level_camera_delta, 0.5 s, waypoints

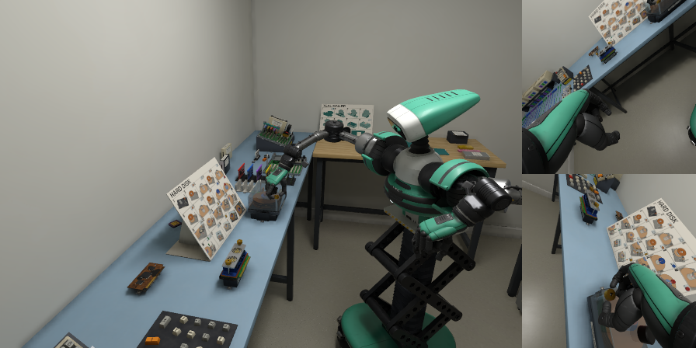R 56 654 1348, 0 100 1, -80 0 -60, 16, tips 17 25 106, 17 69 107, 7 44 74, -10 41 65, -22 40 58. L 437 538 748, 1 100 1, 97 0 -24, 21, tips 15 -22 125, 15 -72 126, 7 -43 74, -10 -40 66, -21 -39 60. Base. Camera 762, -1 37 93, 100 2 0

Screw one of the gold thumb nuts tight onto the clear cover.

R498501500500390499501t500500501i500500500m500500500r500500500l500500501 L500500500500500500499t500500500i500500500m500500500r500500500l500500500
